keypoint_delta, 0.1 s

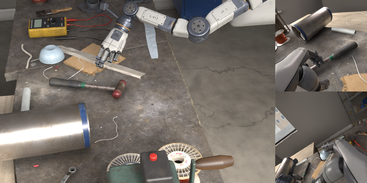R -8 703 1727, -31 31 -90, -95 -3 32, 96, tips 15 -12 123, 21 106 124, 4 106 125, -13 107 122, -28 104 102. L -137 918 1404, -33 94 -1, 31 12 94, 41, tips 15 -20 124, 24 -75 125, 6 -76 125, -10 -40 66, -22 -39 60. Camera 1000, 0 60 80, 100 0 0

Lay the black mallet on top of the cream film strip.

R500500500 L509512471474496462488483478t501491499i500505499m500505499r500499499l501500499
